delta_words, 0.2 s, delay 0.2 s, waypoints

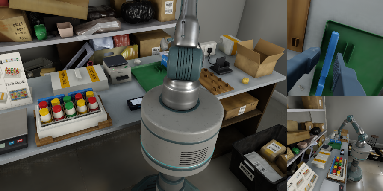R 240 657 1285, 0 100 0, -91 0 -40, 32. Base. Camera 790, 1 58 81, 100 -1 0

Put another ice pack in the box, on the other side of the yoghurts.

R right 1 down 24 B501501500
